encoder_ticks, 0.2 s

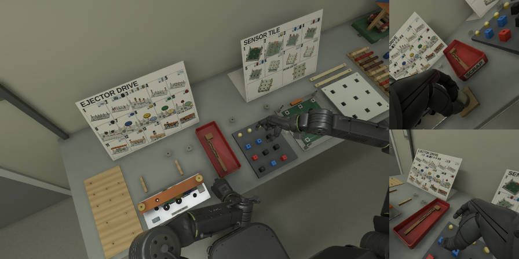R joints 101 63 -99 112 90 -43 51, 529 -160 163, -8 49 -87, 99 17 0, 32, tips 13 9 105, 12 70 105, 5 36 62, -8 34 56, -18 33 50. L joints 113 24 -126 132 51 -70 118, 426 56 45, 0 0 -100, -100 0 0, 23, tips 13 -21 104, 20 -57 105, 5 -57 105, -8 -34 54, -18 -33 49. Torso joints 642. Base. Camera 345 216 940, 37 -18 -91, -44 -90 0
3202,2768,926,3321,3073,1555,2625,32,13,9,105,12,70,105,5,36,62,-8,34,56,-18,33,50,3335,2326,619,3545,2628,1248,3396,23,13,-21,104,20,-57,105,5,-57,105,-8,-34,54,-18,-33,49,642,0,0,2048

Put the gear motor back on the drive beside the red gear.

3201,2768,926,3321,3073,1556,2625,32,13,9,105,12,70,105,5,36,62,-8,34,56,-18,33,49,3342,2326,620,3546,2635,1250,3395,8,14,-33,102,19,-50,104,5,-50,103,-8,-34,52,-17,-33,47,642,0,0,2048
